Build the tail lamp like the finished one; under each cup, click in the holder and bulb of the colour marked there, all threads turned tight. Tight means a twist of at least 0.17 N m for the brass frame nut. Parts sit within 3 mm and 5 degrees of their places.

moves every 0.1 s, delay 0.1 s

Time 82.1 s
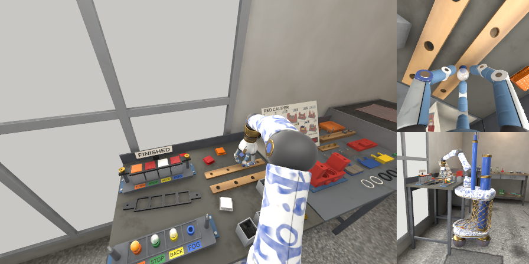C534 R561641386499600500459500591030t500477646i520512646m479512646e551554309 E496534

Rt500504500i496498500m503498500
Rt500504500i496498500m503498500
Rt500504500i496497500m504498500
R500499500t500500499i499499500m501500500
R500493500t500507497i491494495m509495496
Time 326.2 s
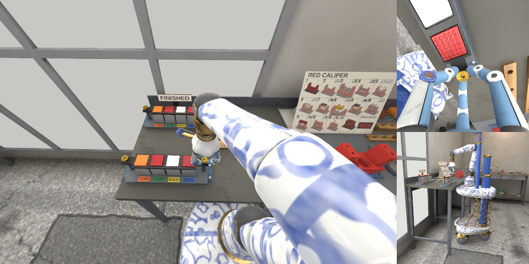C550 R504618314499600499590501543018t500483646i515507646m485508646e531534241 E500550

R501499500500557500500
R500498500500558500500
R500498500499554499500e481505494
R500498500499535500500
R500498500500513500500t500513494i481493490m517488490
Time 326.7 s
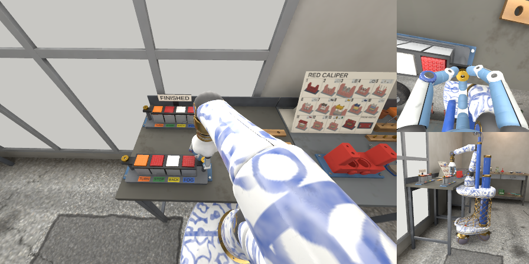C550 R504618315499600499589501455018t500483646i515507646m485509647e525535238 E500550

Rt500510495i484495492m513489492
Rt500512494i482494490m515488490
R500499500500500500500t500514493i480492489m518487489
Rt500516492i478491487m520486487
R500498500500499500500t500508496i488495494m511493494
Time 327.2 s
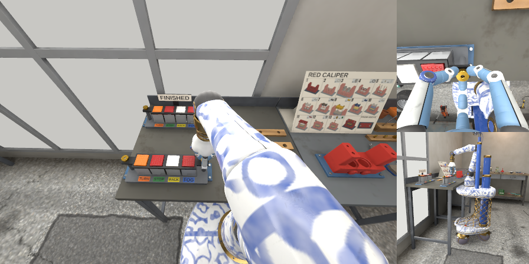C550 R504618315499600499584501445018t500483646i515508646m485509647e523536238 E500550

R500497500500497500500t500499500i500500501m500500501
R500497500500493500500i501500500m499500500
R500498500500487500500t500498500i501501500m499501500
R501499500500476500500t500498500i501501499m499501499
R500500500500462500500t500497500i502501499m498501499
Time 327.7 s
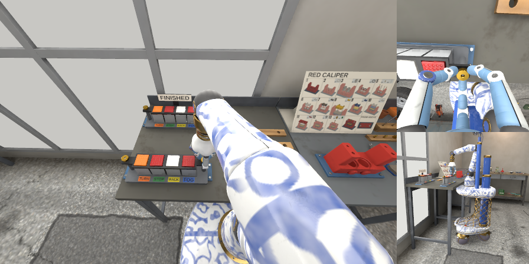C550 R504617315499600499589501454023t500481646i517509647m483509648e524535238 E500550

R500500500500453500500t500496500i504503499m496503499
R500500500500451500500i504503500
R500500500500450501500
R500500500500449501500
R500500500500450500500
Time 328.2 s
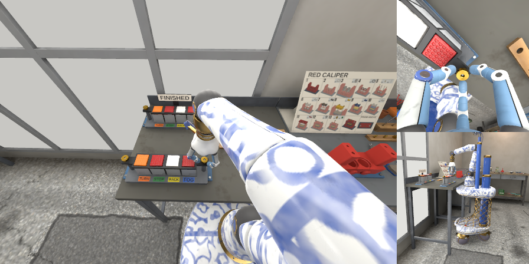C550 R504617315499600499592501540032t500476646i521512646m479512646e532534241 E500550

R500500500501450500500
R500500500500450500500
R501500500500450500500
R500500501500450500500
R500500500500450501500
